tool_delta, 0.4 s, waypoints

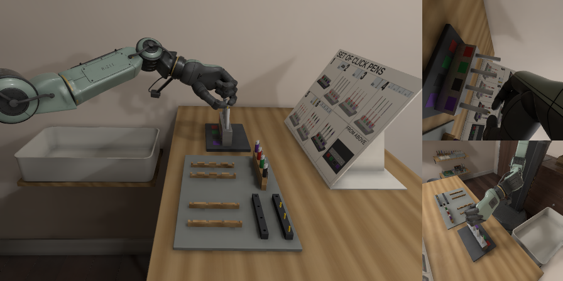R 62 274 797, 67 50 -55, 65 -4 76, 3, tips 22 40 129, 24 73 131, 8 52 89, -14 48 79. Camera 1225, 1 43 90, 100 -3 0

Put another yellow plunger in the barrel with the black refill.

R467468542507505507501t500500500i500500500m500500500r500500500
